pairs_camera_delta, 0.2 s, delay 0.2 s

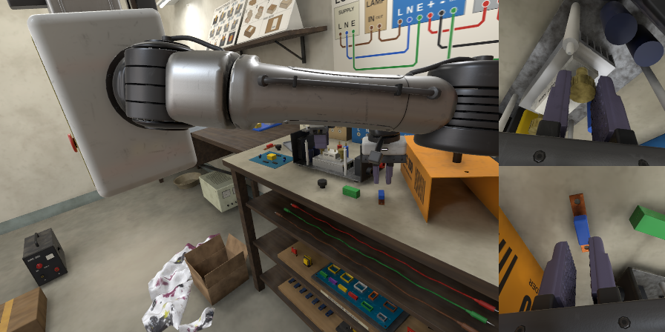R 344 28 683, 16 91 37, -91 -1 42, 16. L 252 -78 916, 16 92 37, 44 -40 80, 22. Base. Camera 395, -16 -92 -37

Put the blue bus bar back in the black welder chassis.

R: position x=+0 y=+0 z=+0 | L: position x=+0 y=+0 z=+0 rotation rx=+9.1 ry=+49.5 rz=+19.7 grip=-22 | base forward=+0 left=+0 turn_left=+0.0
